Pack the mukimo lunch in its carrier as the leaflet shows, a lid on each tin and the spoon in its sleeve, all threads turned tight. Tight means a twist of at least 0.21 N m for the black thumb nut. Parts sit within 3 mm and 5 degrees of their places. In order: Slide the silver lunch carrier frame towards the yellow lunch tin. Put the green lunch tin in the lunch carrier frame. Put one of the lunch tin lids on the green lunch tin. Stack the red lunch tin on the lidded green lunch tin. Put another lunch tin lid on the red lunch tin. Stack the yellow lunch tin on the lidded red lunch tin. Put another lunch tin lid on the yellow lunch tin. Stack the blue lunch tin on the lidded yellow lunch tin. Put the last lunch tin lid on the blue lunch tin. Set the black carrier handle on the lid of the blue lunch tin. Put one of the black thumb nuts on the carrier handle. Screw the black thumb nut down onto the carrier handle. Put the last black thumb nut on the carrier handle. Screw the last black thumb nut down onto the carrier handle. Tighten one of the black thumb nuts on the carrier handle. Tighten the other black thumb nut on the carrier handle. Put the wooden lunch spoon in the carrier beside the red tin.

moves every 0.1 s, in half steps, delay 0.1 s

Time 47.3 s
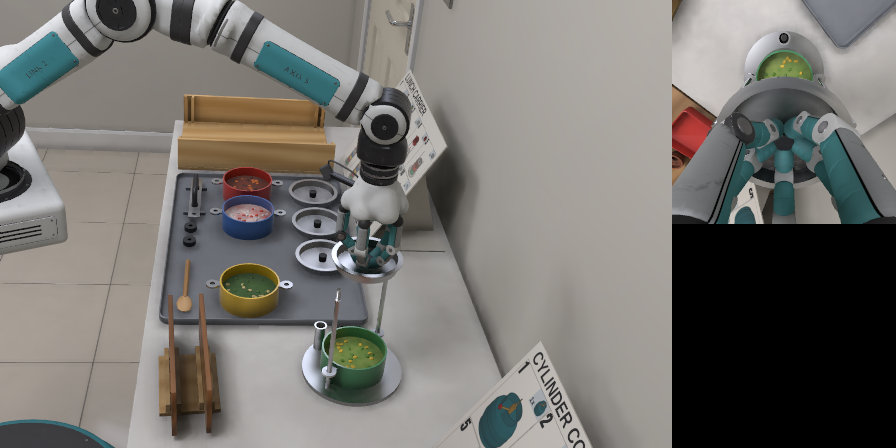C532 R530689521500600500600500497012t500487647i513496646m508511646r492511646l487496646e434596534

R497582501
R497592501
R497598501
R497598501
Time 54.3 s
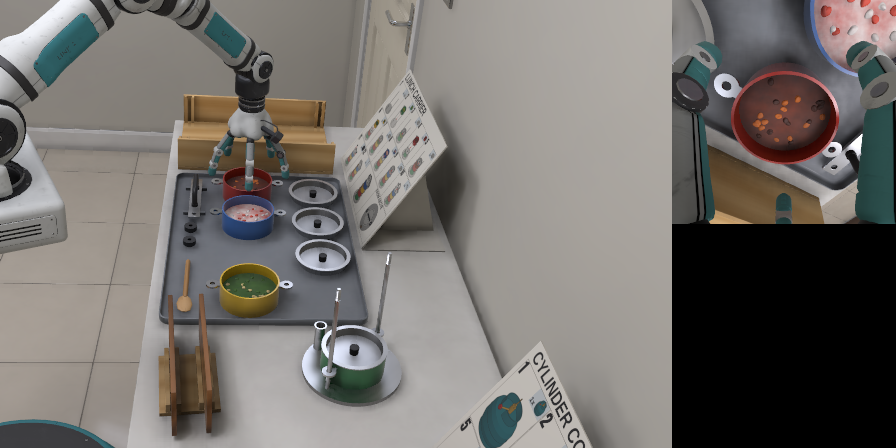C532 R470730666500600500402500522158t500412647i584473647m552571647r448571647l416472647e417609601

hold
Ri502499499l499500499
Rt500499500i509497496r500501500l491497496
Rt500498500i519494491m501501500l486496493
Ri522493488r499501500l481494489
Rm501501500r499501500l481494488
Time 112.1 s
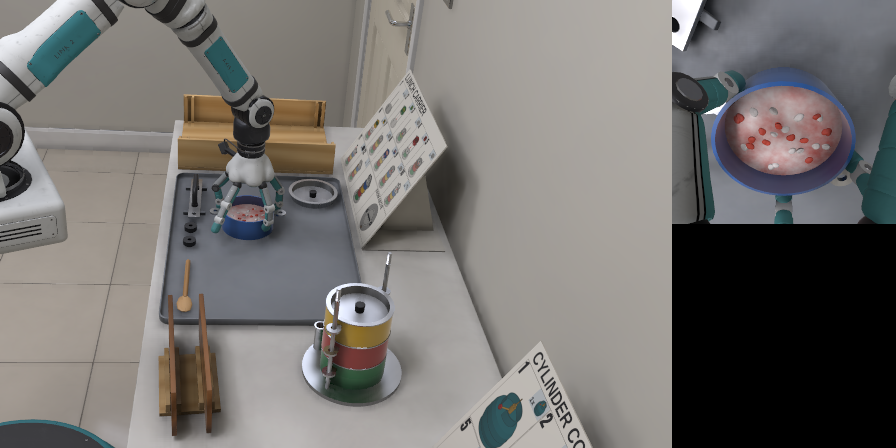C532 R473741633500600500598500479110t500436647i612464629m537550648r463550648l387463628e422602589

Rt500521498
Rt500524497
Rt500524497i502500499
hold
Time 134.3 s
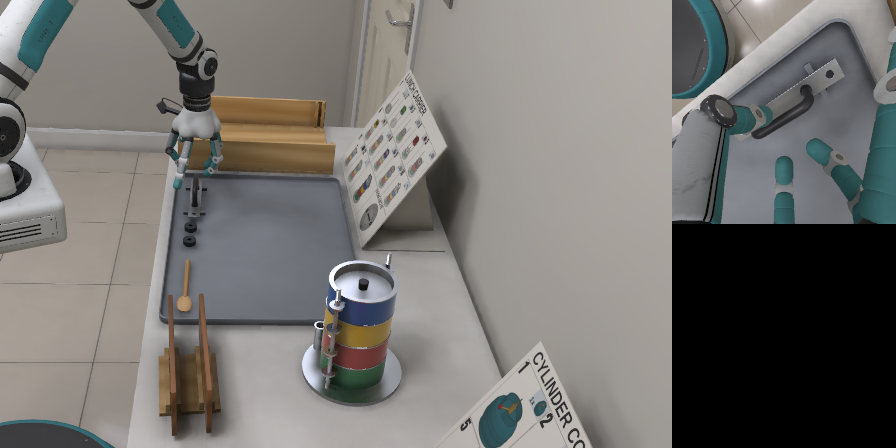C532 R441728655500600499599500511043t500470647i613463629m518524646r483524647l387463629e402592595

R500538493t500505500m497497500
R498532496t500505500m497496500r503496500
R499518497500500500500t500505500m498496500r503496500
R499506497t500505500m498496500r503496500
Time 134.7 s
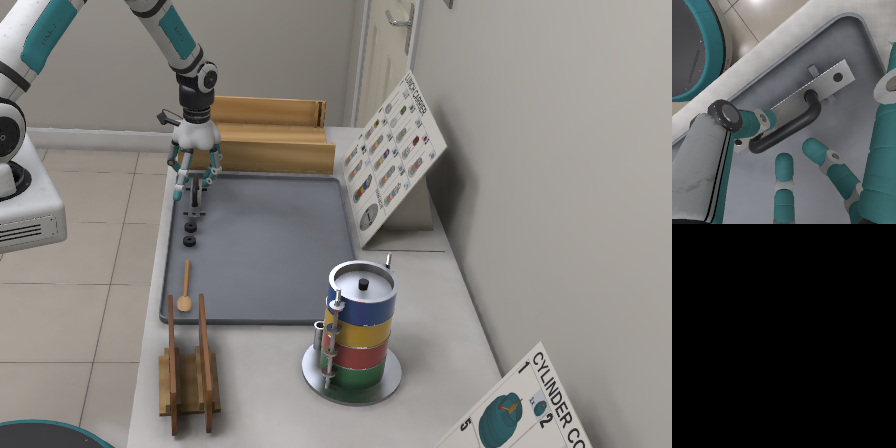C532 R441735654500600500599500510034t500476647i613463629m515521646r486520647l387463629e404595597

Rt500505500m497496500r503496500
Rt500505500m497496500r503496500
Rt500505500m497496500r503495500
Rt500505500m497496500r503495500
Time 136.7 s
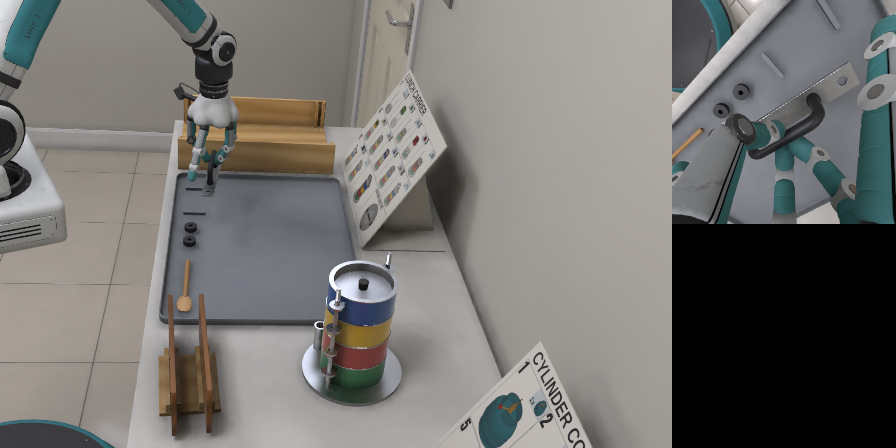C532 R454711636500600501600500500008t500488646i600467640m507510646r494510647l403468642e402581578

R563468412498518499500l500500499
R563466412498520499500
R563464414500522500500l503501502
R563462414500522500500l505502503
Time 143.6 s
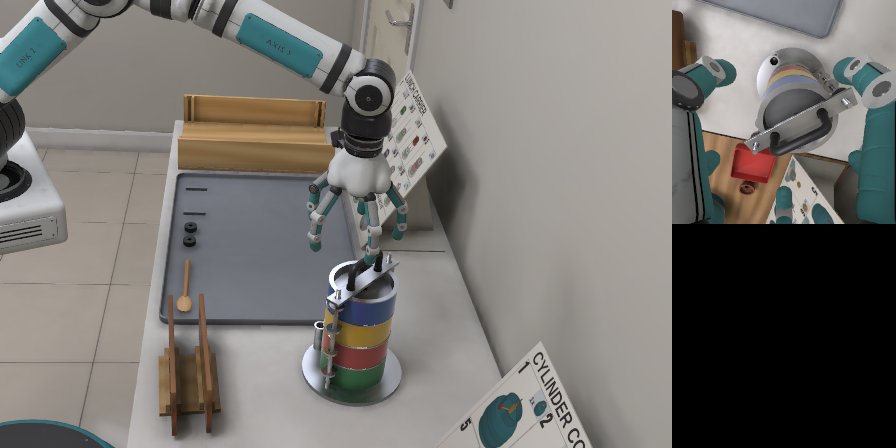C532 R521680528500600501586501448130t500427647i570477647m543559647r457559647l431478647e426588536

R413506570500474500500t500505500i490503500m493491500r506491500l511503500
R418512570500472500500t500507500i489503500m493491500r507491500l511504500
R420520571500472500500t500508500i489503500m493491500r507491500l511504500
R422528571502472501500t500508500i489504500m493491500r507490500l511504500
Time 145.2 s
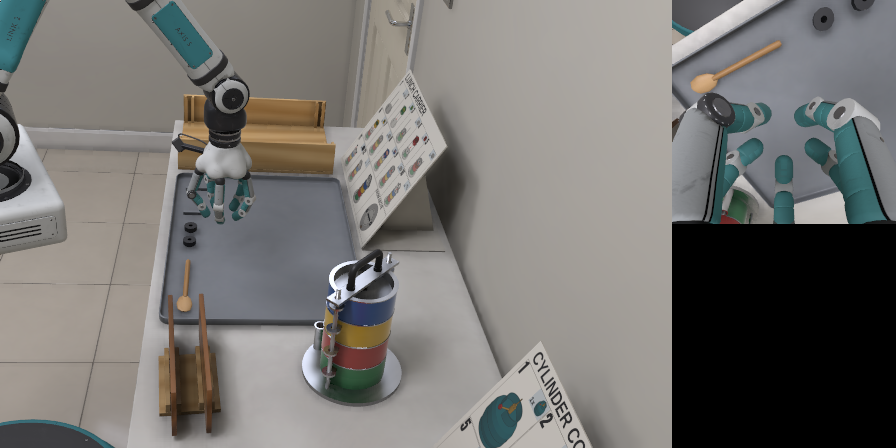C532 R462715590500600499595500531042t500468647i526491647m516522646r484522646l474492646e402575558

R433558560502468501500t500504499i497501499m498498499r502498499l503501499
R436562558502470501500t500509497i491503495m495492495r506493495l509503495
R440566551502474501500t500500501i504499501m502503501r498503501l496499501
R458564533500482500500t500499502
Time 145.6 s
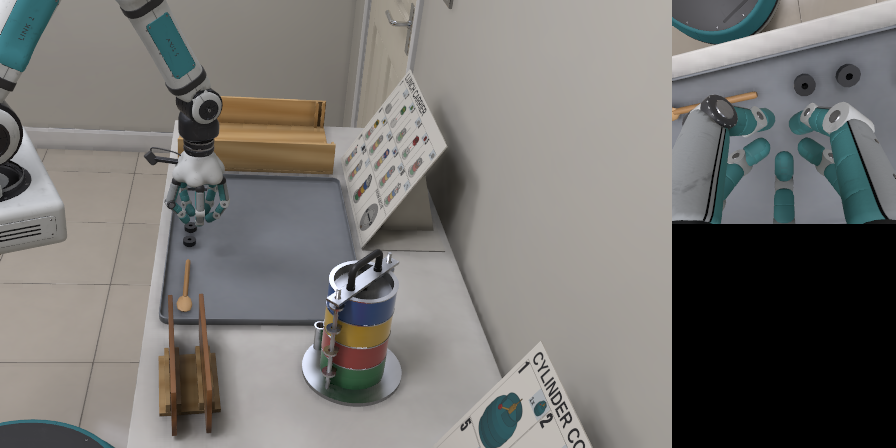C532 R448729603500600500586500551026t500475644i518494643m511515643r489515643l482494643e405579569

R477556517500488500500
R492534507
R497510501
hold
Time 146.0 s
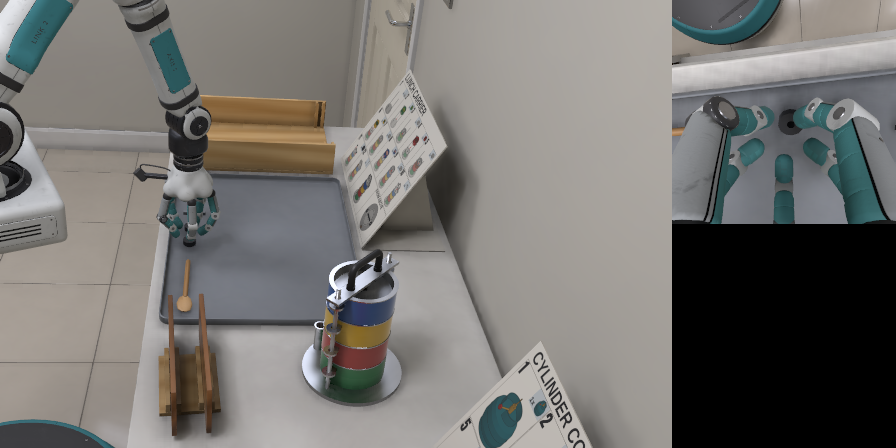C532 R444739607500600499582501558039t500472647i526492646m516522646r484522646l474492646e409585577

hold
hold
hold
R502498497
hold
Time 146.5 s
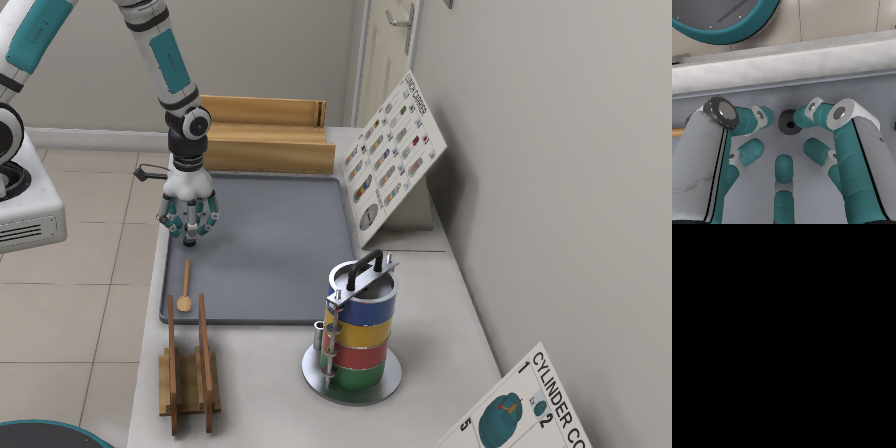C532 R443739607500600499582500558039t500472647i526492646m516522646r484522646l474492646e409585577

R500498496
hold
hold
hold
R501502503503494499500
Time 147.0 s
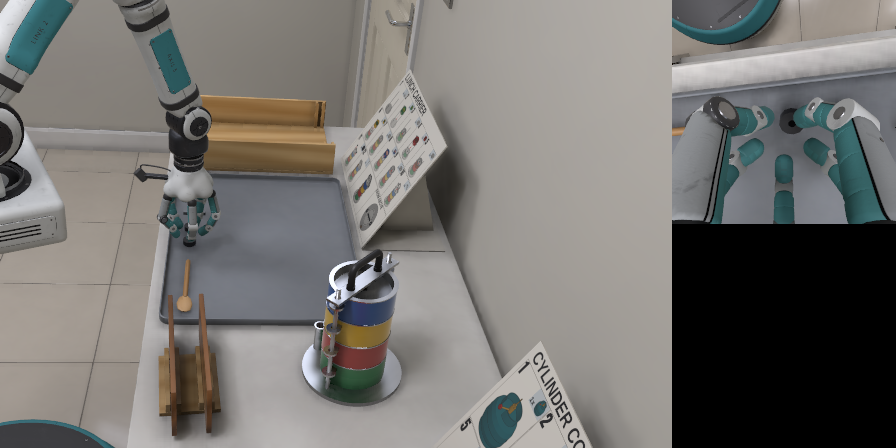C532 R444739607500600499582500558039t500472647i526492646m516522646r484522646l474492646e409585577

R500508507503486499500
R500520507500486500500
R501530505500490500500
R501532503500494500500
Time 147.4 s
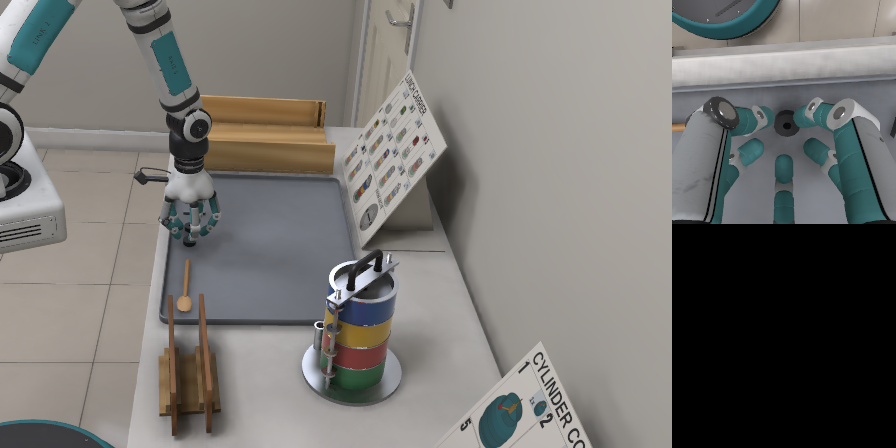C532 R444741608500600500577500563039t500472647i526492646m516522646r484522646l474492646e411586579

R500528500
R499516497
hold
hold
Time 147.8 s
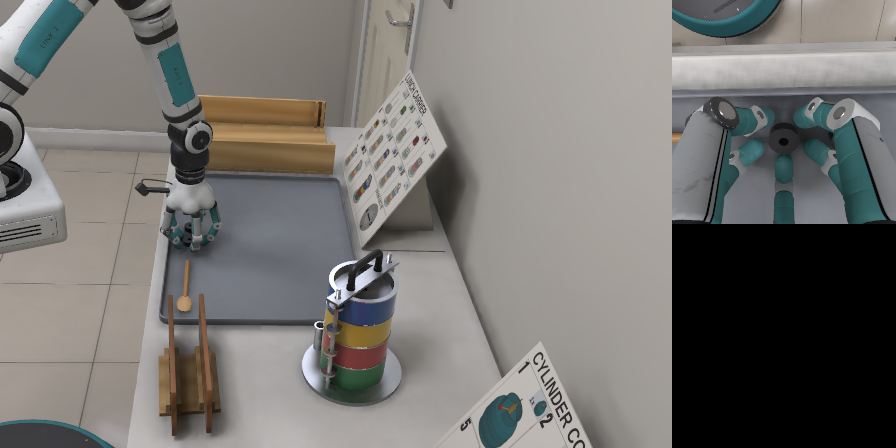C532 R444747609500600500576500565039t500472647i526492646m516522646r484522646l474492646e414591582

hold
Rt500502500i499500500m499499500r500499500l501500500
Rt500506500i495501500m497496500r503496500l504501500
R498498499500498500500i492503500m495494500r505494500l507502500
Rt500505500i495502500m497496500r504495500l509503500
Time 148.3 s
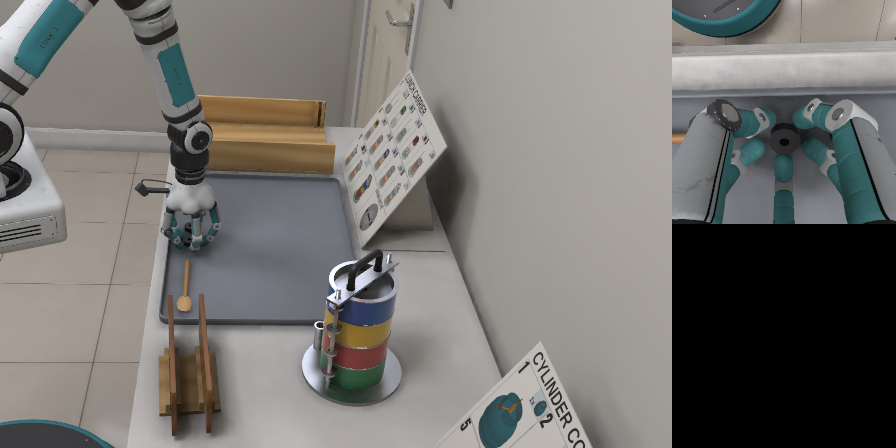C532 R444747609500600500576500566033t500476647i524492647m514520646r485520646l476492646e414591582

Rt500505500i495502500m497496500r503496500l504501500
Rt500505500i496501500m498496500r502496500l504501500
Rt500503498i495501498m498496498r503496498l504501498
Rt500506496i490503495m495493495r506492495l509503495
Rt500509494i487504492m493490493r508489492l512504493
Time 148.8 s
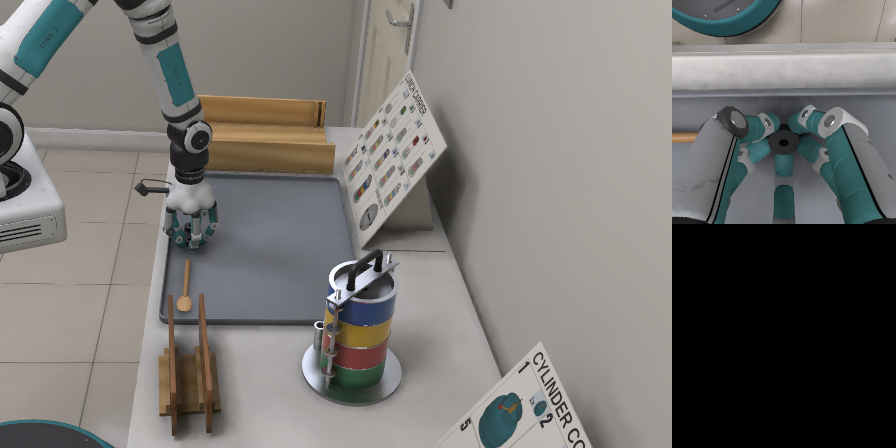C532 R444747609500600500575500566024t500480647i519494647m511516647r488516647l481494646e414590582

hold
R499494497
R499480497i488505493m493491494r507489493
R500458496l512503494
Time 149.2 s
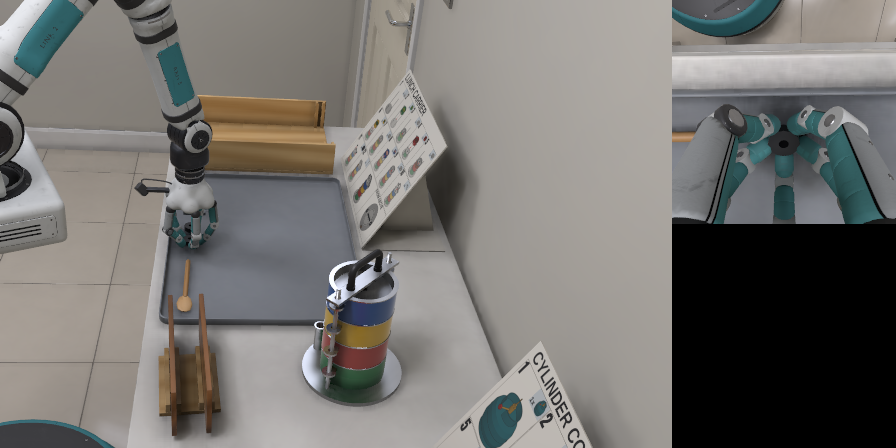C532 R444746609500600500575500566022t500481646i518494646m511515646r489516646l482495646e414590582

R505430491l512503493
R511408485500496500500i487505493m493490494
R523406465500488500500r508488493
R536416445500480500500r508488492
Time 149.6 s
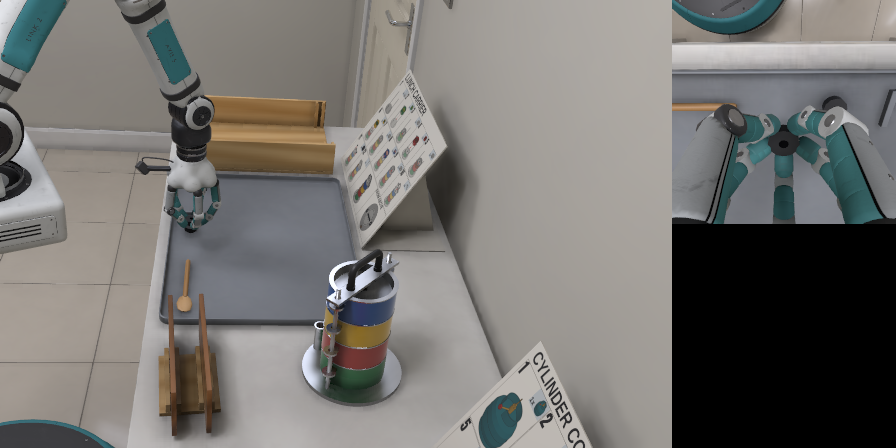C532 R446730607500600500573500568022t500481646i518494646m510515646r489516646l482494645e407582574

R548432429500476500500
R554444418499472502500
R557454413499470502500
R557458410498468499500
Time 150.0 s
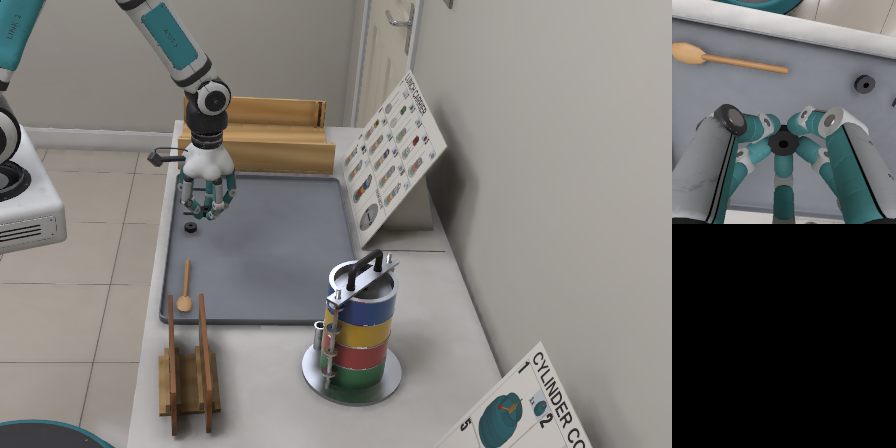C532 R456717591500600501559500580022t500481646i518494646m510515645r489515646l482494645e401575561

R555458409498468499500
R553456408498468499500
R550452409498468499500
R549448411498466499500
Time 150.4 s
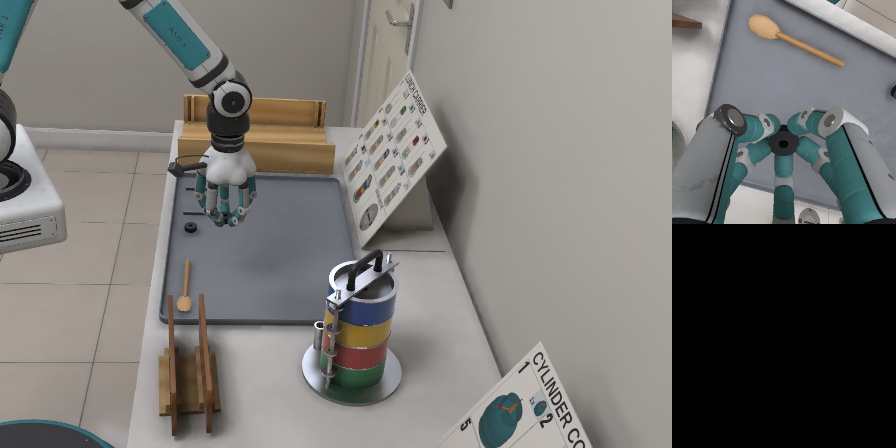C532 R468707572500600501539499592022t500481646i518494646m510515645r489515646l482494645e399573552

R547446411498466499500
R547446411498466499500
R548446412498466499500
R548448412498466499500
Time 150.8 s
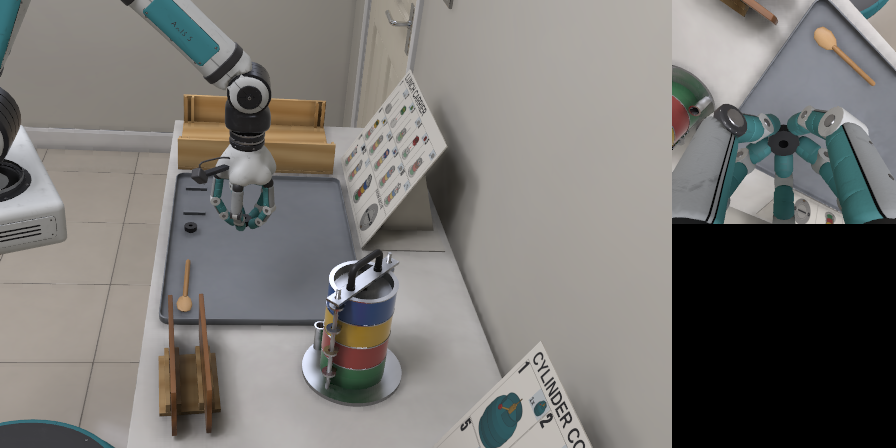C532 R478696554500600501515499599022t500481646i518494646m510515645r489515646l482494645e397572546

R550450413500464500500
R555454414500464500500
R561462415498464499500
R567470416498462499500
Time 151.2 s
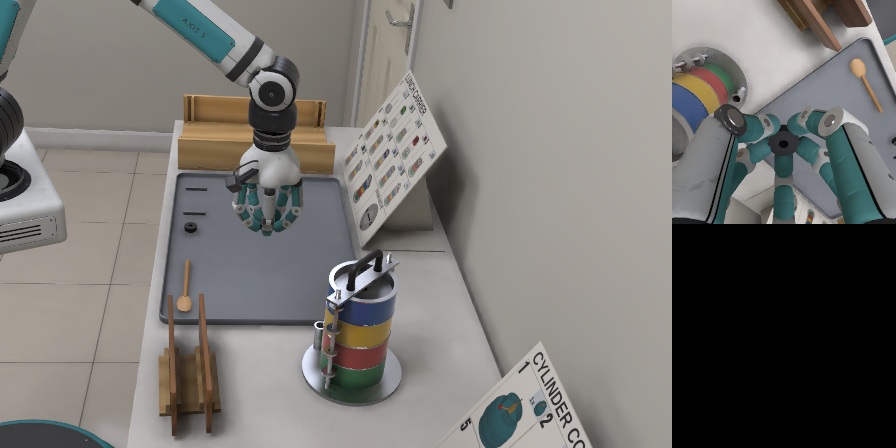C532 R490686535500600501488499599022t500481646i518494646m510515645r489515646l482494645e400573541

R572480419498462499500
R577490422498464499500
R580500426498464499500
R579510430498464499500
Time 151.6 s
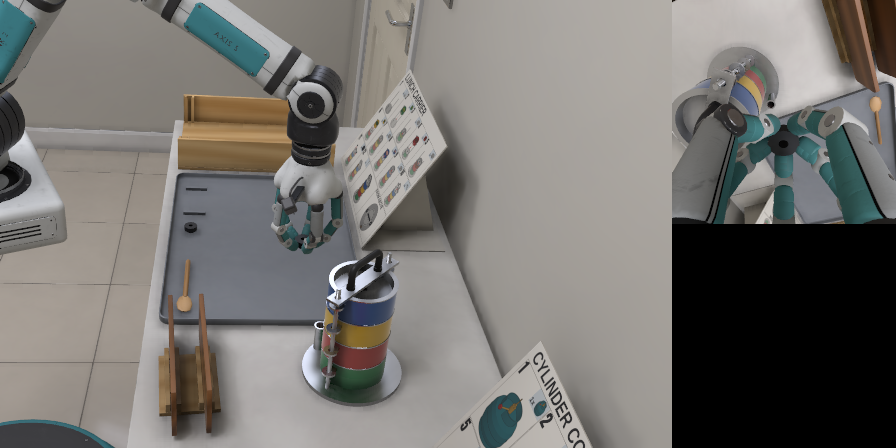C532 R506682518500600501461499592022t500481646i518494646m510515645r489515646l482494645e412578535

R569518445498472499500
R553520461501480498500
R525512480501488498500
hold
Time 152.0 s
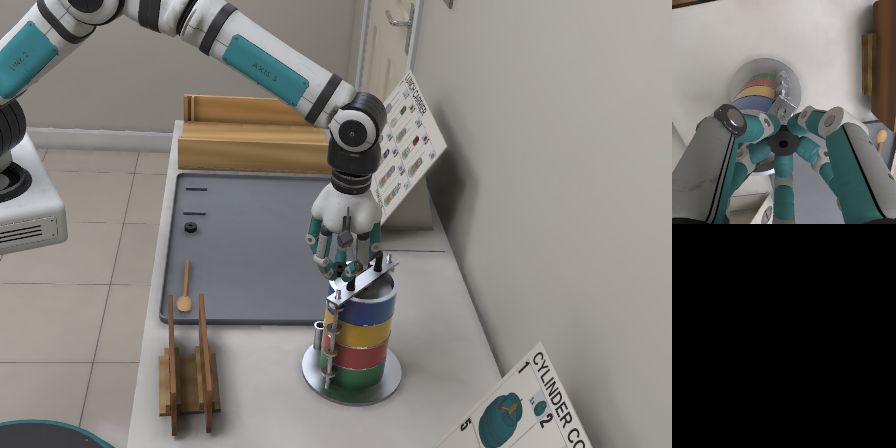C532 R520686507499600501444499583022t500481646i518494646m510515645r489515646l482494645e426589529

hold
hold
hold
hold
hold
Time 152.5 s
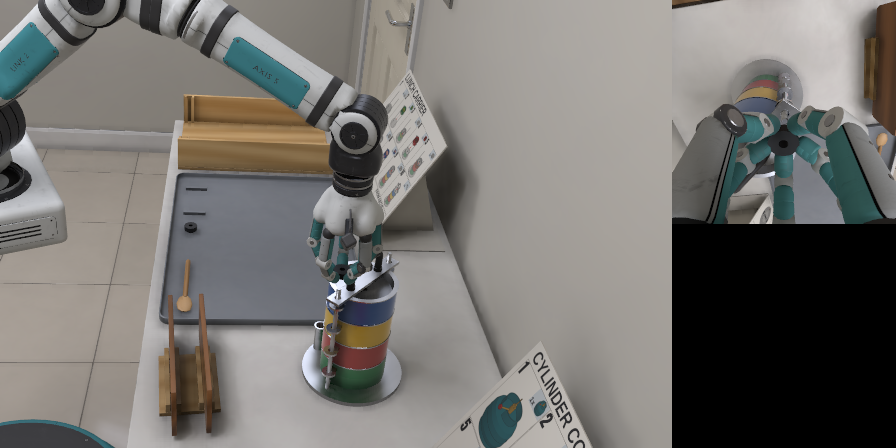C532 R520686507500600501443499582022t500481646i518494646m510515645r489515646l482494645e426589529

R496498502
hold
hold
hold
R496510500
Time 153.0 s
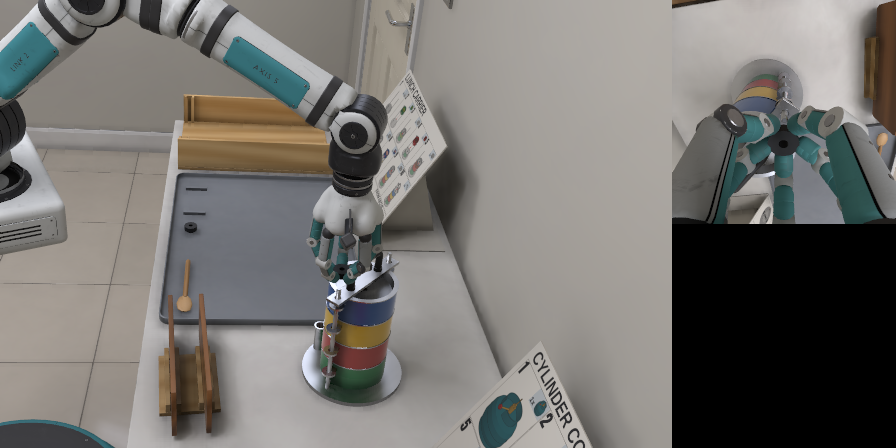C532 R520686507500600501443500582022t500481646i518494646m510515645r489515646l482494645e426589529

R496522500503500499500
R496526500
R498522499
R498516499
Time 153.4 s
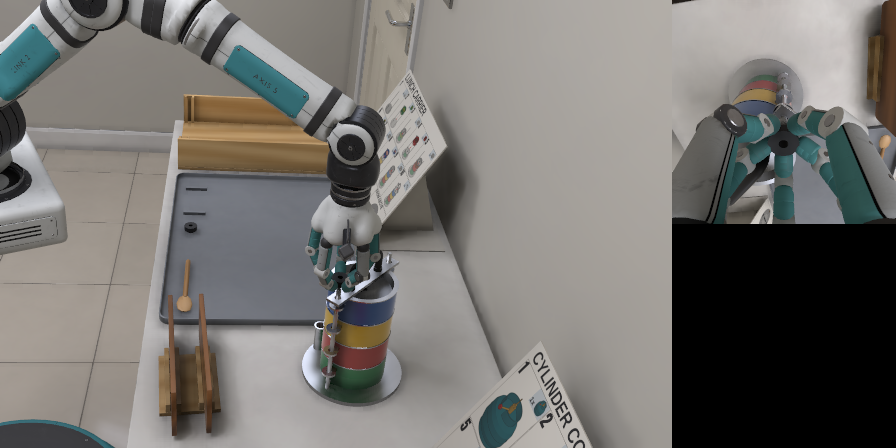C532 R519691507500600502443499582022t500481646i518494646m510515645r489515646l482494645e427590528

R496510500
R496504500
R497500501
hold
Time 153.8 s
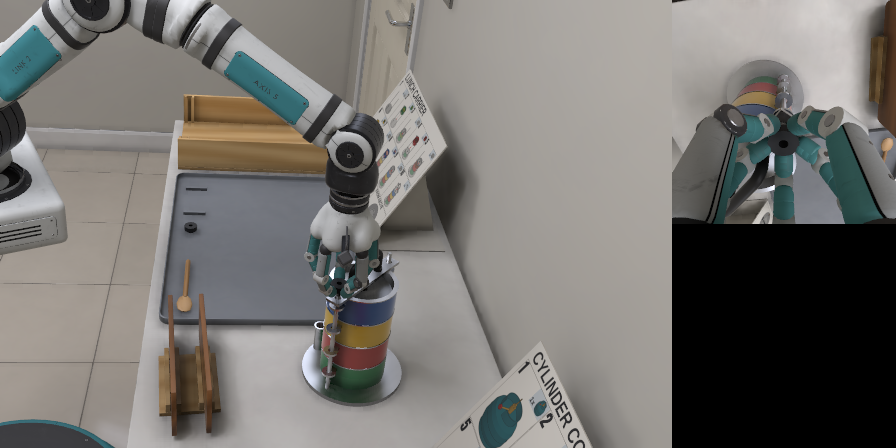C532 R519693507500600502443499582022t500481646i518494646m510515645r489515646l482494645e428591528

hold
R497502501
R497506501
R497510501t499509496i486505492m494490494l511505494
R497508501500502500500
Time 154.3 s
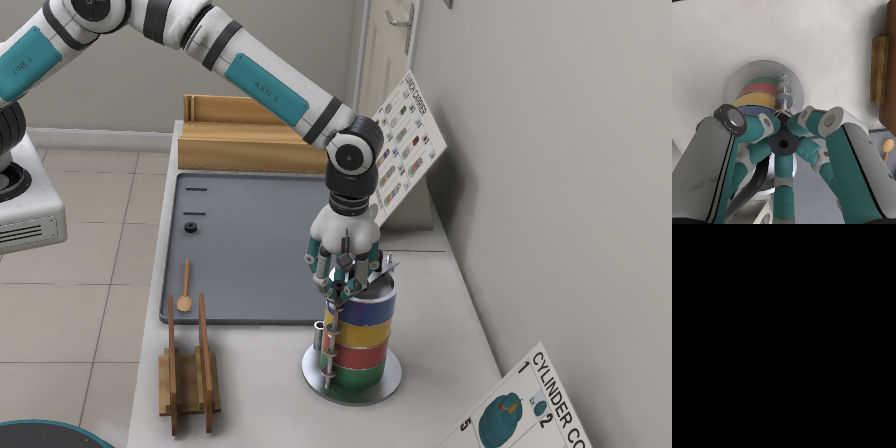C532 R519695507500600502443499582022t500481646i518494646m510515645r489515646l482494645e428591528

R497504501500508500500
R497500501500514500500
R497498501500518500500
R497498501500518500500t499509495i487506492l512503494
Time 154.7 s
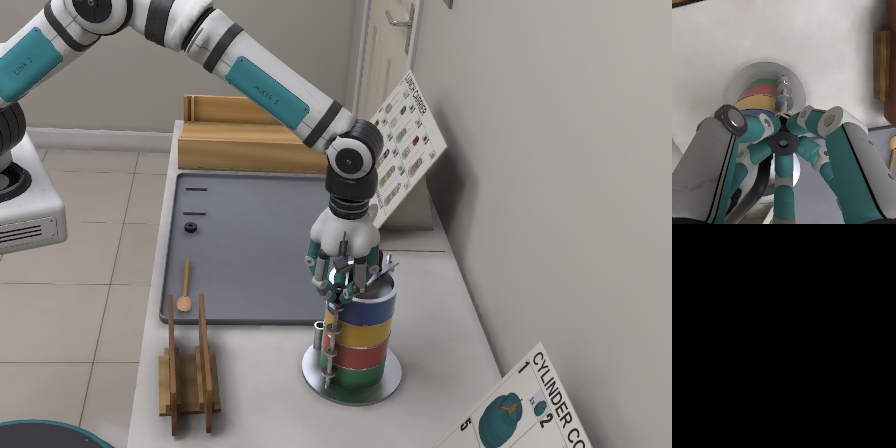C532 R519696507500600502450499586022t500481646i518493646m511515645r489515646l482495645e429592528

R497498501500512500500
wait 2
Rt499506497i490504495m495493496r506490494l509502496
R497496501t500502499i497502498m498498499r502497498l503501499
Rt500499500i501500500m500501500r500501500l499500500
R497494501
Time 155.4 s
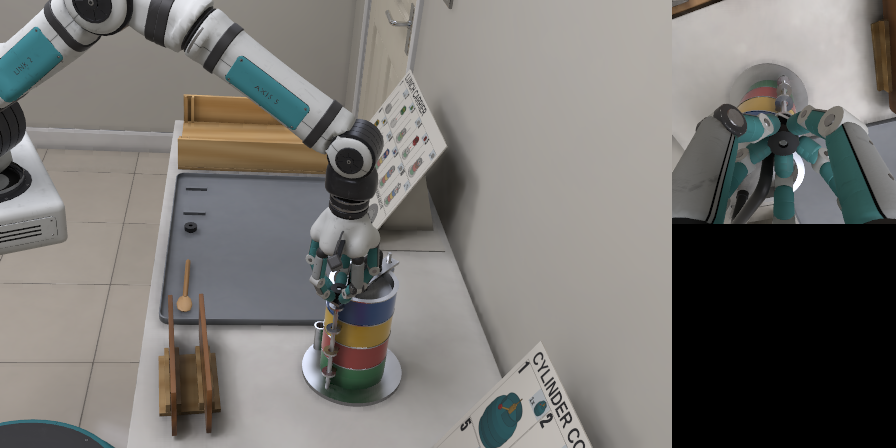C532 R519696507500600502456499590023t500480646i519493646m511515646r488516646l481494646e429592528

R497482501500496500500m501500500r499500500
R497468501500492500500t500499500i500500499m501501500r499500500l499500500
R498470499498480499500i501500499r499501499
R498482499497470501500t500498500i502499500m501502500r499502500l498499500
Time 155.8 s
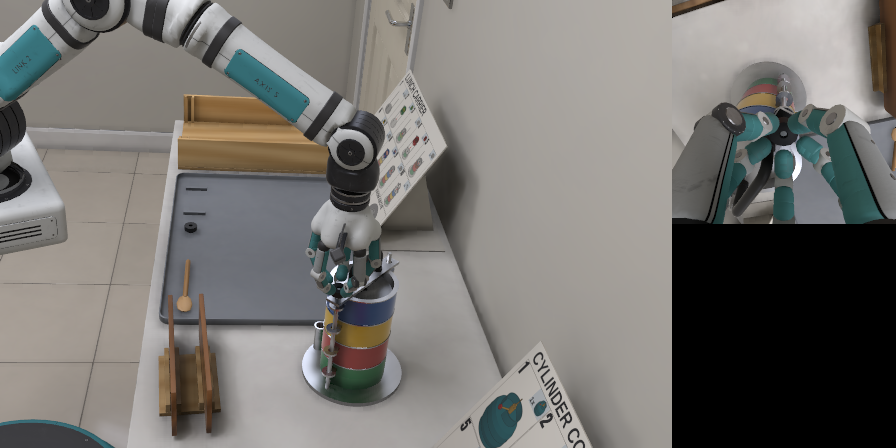C532 R520692507500600502452499588026t500479646i519493646m512516646r487517646l480494646e428591528

R498492499497478501500i503499501m502502500l498499500
R499496502i502500501
Ri502500501m501502501
Rt500499501r499501501l499499501
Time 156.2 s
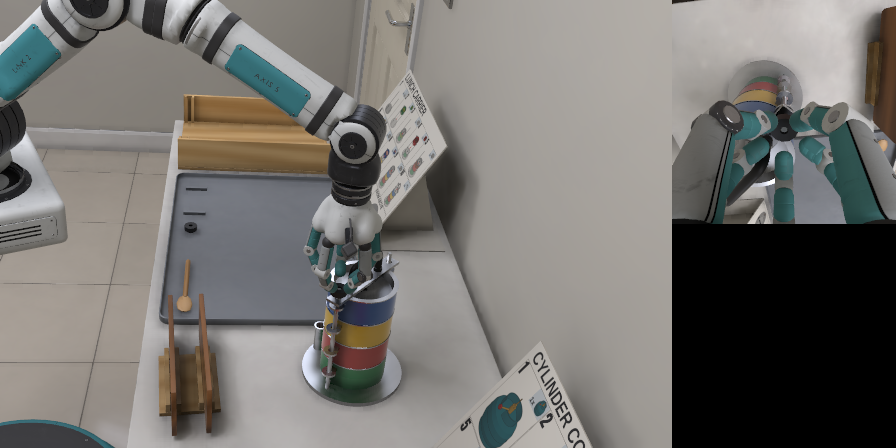C532 R520690507500600500441500581030t500477646i522493646m514518646r487518646l478493646e427590529

Rt500488500i493502500m496495500r505493500l506502500
Rm496494500r509487493l507502500
Ri494502500r510486491l506502500
Rt500497500r510486490
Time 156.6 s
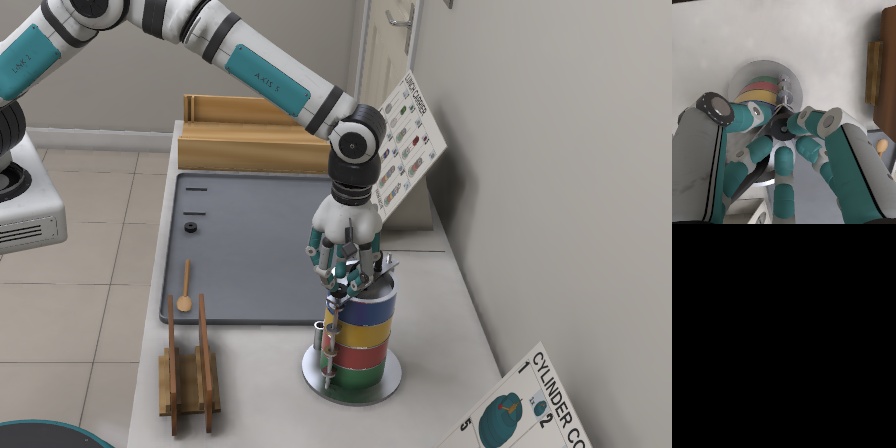C532 R520690507500600500441500581027t500467646i517494647m511515647r492510643l483495646e427590529

Rm499499500r509487488
Rr509488487
Rr508489487
Rr508490486
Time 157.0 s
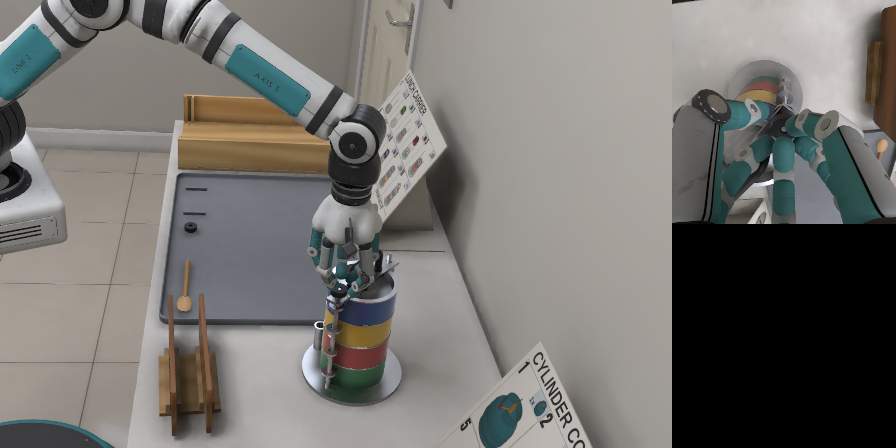C532 R520690507500600500441500581022t500465646i516495647m510513647r503495629l484495647e427590529

Rr507491485
Rr506492485
Rr504495487
Rr502497490
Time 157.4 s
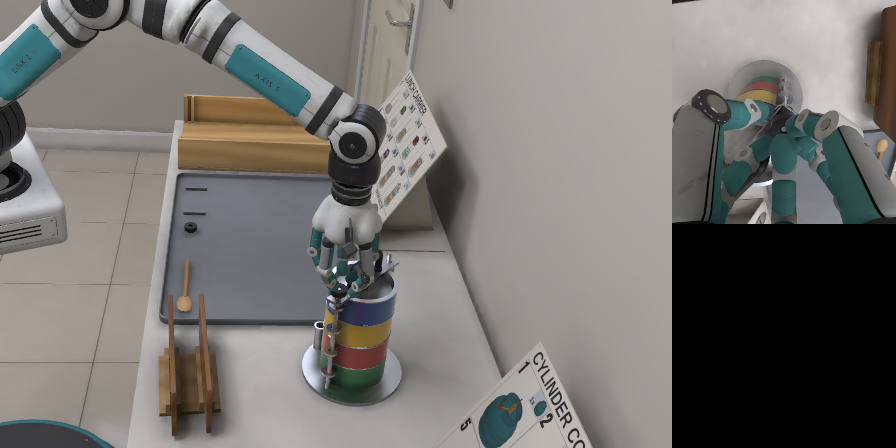C532 R520690507500600500441500581031t500465646i516495647m510513647r512484612l484495647e427590529

Rr501499492
R498500499r500499493
R498510499r500500493
R496522500500506500500r500500493
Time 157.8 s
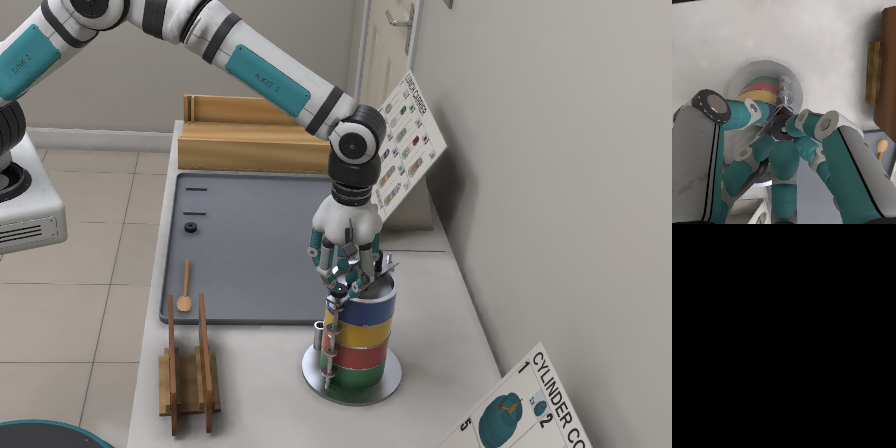C532 R520691507500600500441500581033t500465646i516495647m510513647r513482601l484495647e427590529

R496518500500544500500r500501494
R497506501500584500500r499501495
R497506501500604500500i500501500l501499500
R498506499500610500500i500502500m499503502l501498500
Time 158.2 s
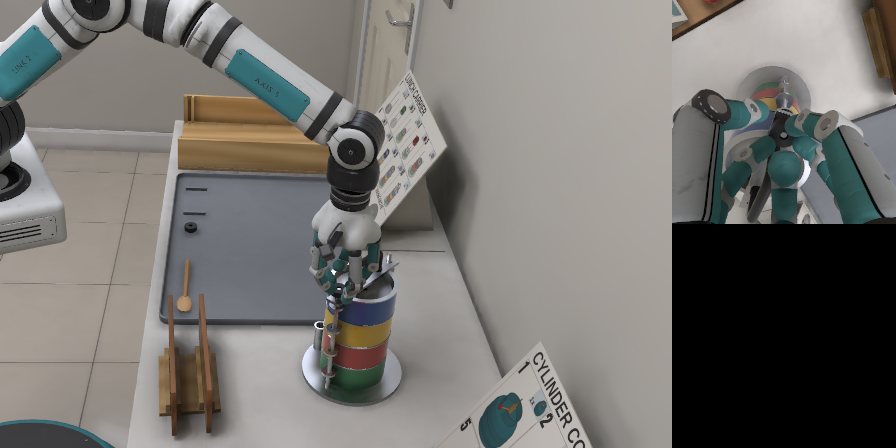C532 R520693507500600500478500598032t500465646i515494647m510512646r512483594l484496647e428591528

R498506499500610500500m498504502l502497500
R498506499500610500500i500503500m498505502
R498504499500590500500m498506502
R498496499500548500500
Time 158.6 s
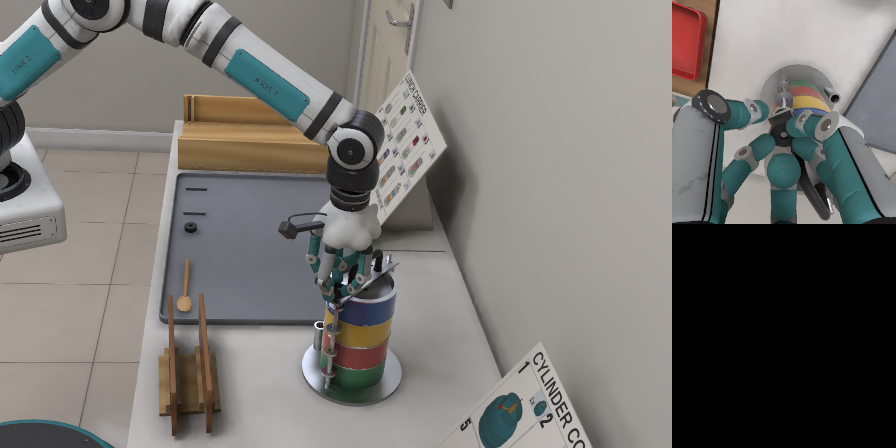C532 R520693507500600500547500588032t500465646i516496647m510512647r512483593l485494647e428591528

R498492499500494500500
R497492501500438500500i499498500m502497499l499502500
R497492501500404500500
R497494501498394499500i500498500m501496499
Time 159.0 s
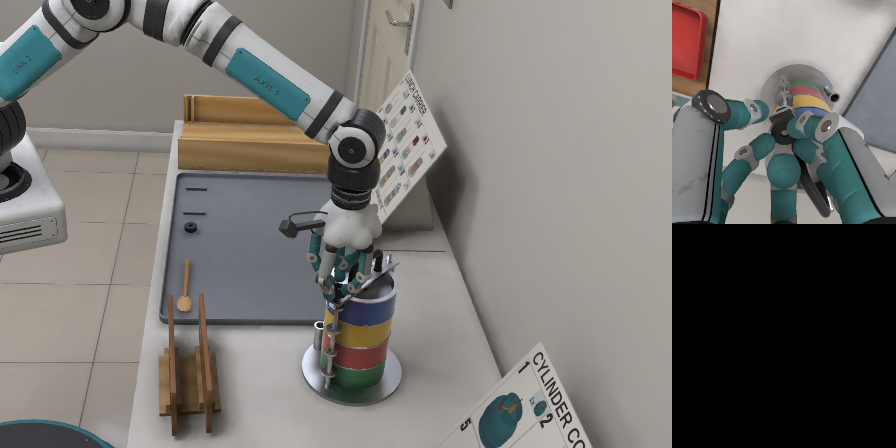C532 R520692507500600501538500593033t500465646i515496647m509515648r512483593l485494647e428591528

R497498501498392499500
R497500501500392500500
R497500501500396500500
R497504501500428500500
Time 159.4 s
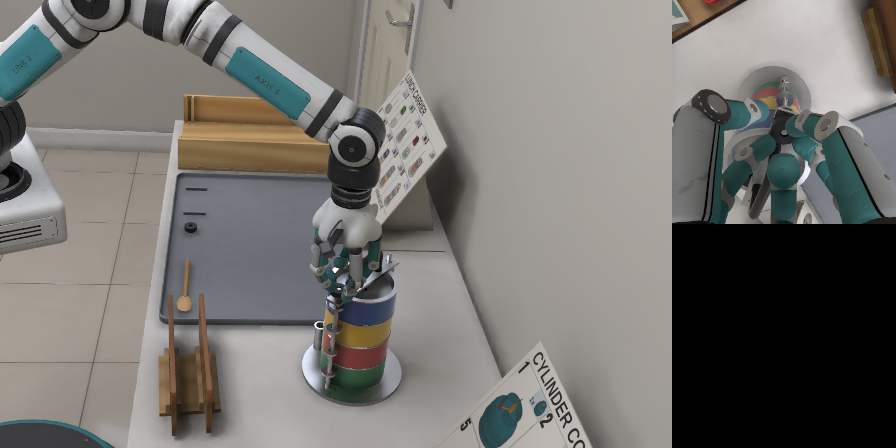C532 R520692507500600500460500592032t500465646i515495647m510513647r512483593l485495647e428591529

R497512501
R497510501500530500500
R497508501500580500500
R498508499500604500500m500501499
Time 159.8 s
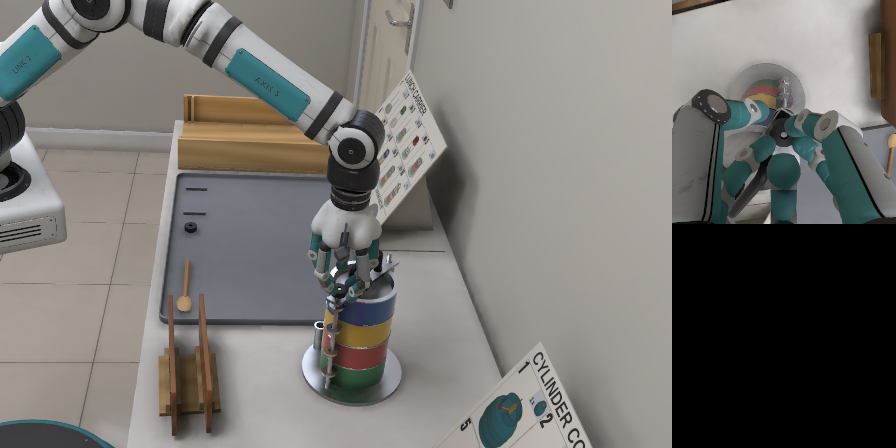C532 R520693507500600500456500590032t500465646i515494646m510512647r512483593l484496647e428591529

R498508499500610500500i501502500m499502499l500499500
R497508501500610500500m499503499l500498500
R497506501500610500500i502503501m499503500l500496500
R497504501500598500500m499501501l501495501
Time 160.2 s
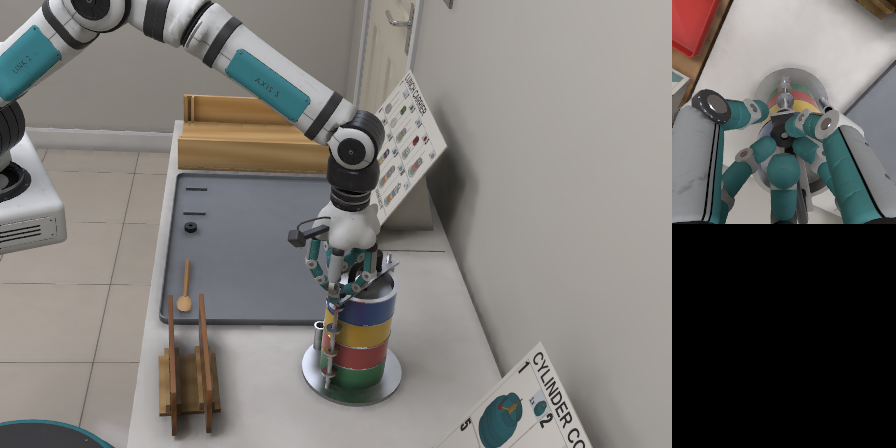C532 R520693507500600500533500595032t500465646i515495646m509514646r512483593l484496646e428591529

R497496501501558498500
R499492502501508498500i500500501m501498500l500501500
R498492499500452500500m501498500l499504500
R498492499500412500500l499503500
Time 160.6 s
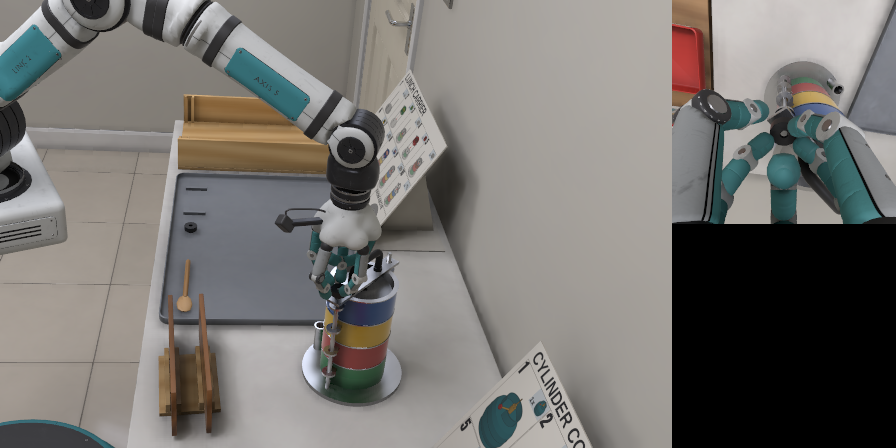C532 R520692507500600500557500582032t500465646i516496647m509514646r512483593l485493647e428591529

R497494501500394500500l500501500
R497496501500392500500i500500499
R497498501500392500500
R497500501500392500500
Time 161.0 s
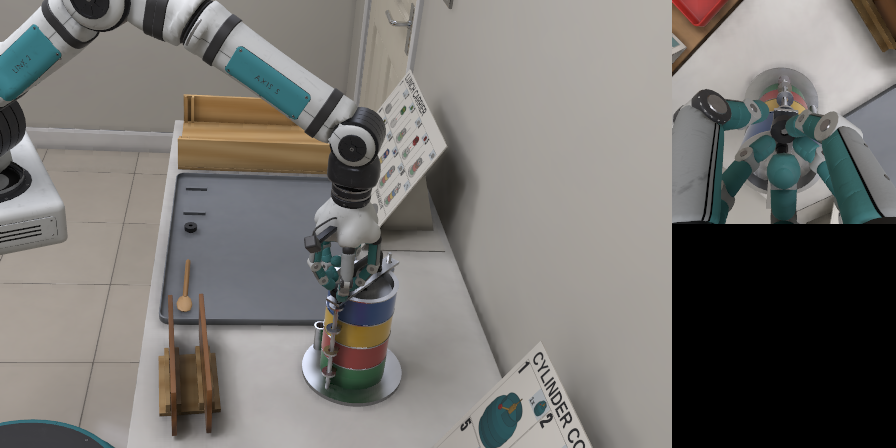C532 R520692507500600500483500599032t500465646i515495647m510513647r512483593l484495647e428591529

R497504501500420500500
R496512500500464500500
R496512500500518500500
R498508499500570500500
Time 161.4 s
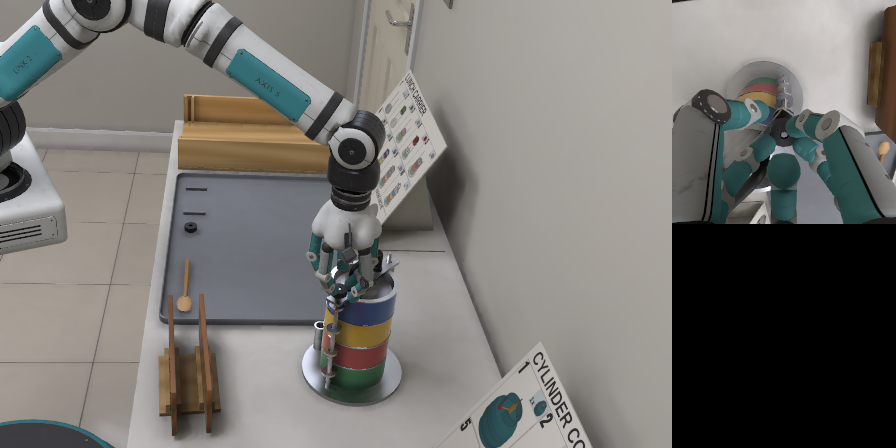C532 R520693507500600500442500582032t500465646i516495646m510513646r512483593l484495647e428591529

R498508499500600500500l501499500
R498506499500610500500m498502501l501497500
R498506499500612500500i499499501m497503502l501496500
R498506499500612500500m496503502l501495500
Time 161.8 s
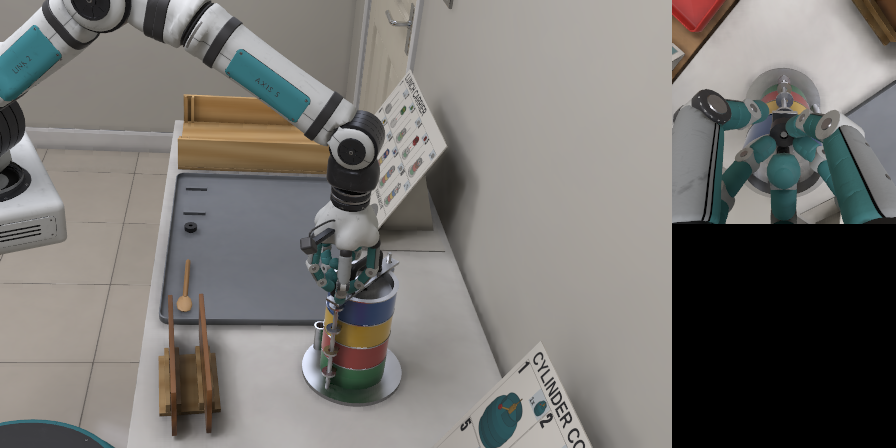C532 R520693507500600500510500600032t500465646i516495646m510512646r512483593l484496647e428591528

R498506499500604500500i499499501m495504502
R498500499500566500500m495506502l500499500
R499494497500518500500
R499492497498462499500i501501499m503501499l499504500
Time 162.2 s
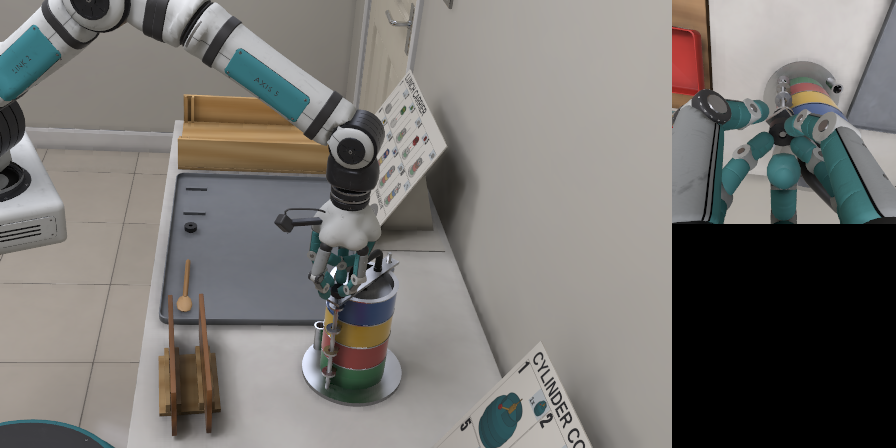C532 R520692507500600501563500578032t500465646i515494647m506515648r512483593l485492647e428591528

R498492499498416499500m505497498
R495494501500396500500
R497496501500392500500m501499500
R497498501500392500500
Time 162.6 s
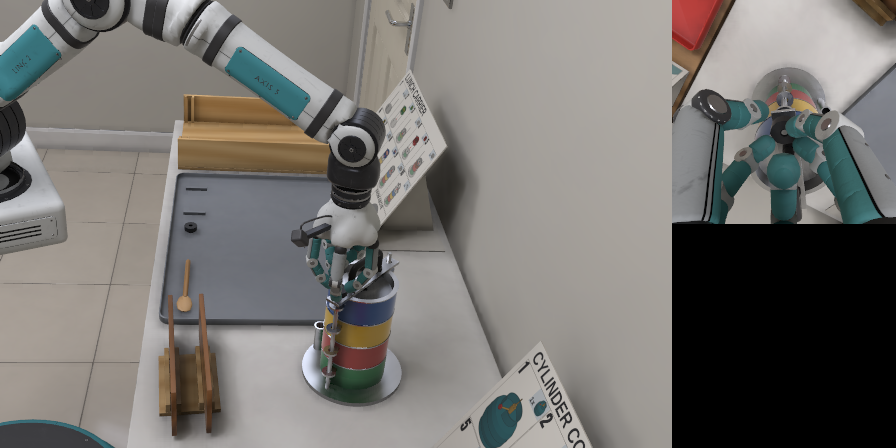C532 R520692507500600500507500600032t500465646i516495646m510513646r512483593l484495647e428591529

R497500501500392500500
R497504501500412500500
R497510501500454500500
R497512501500508500500
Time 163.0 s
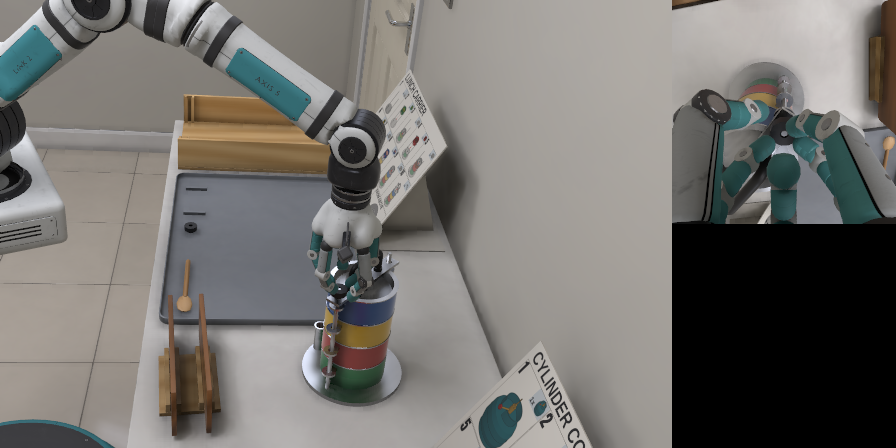C532 R520692507500600500442500582032t500465646i516495646m510513647r512483593l484495647e428591529

R497506501500562500500
R497506501500596500500i500500501l501499500
R498506499500608500500l502498500
R498506499500610500500i501501502l502497500
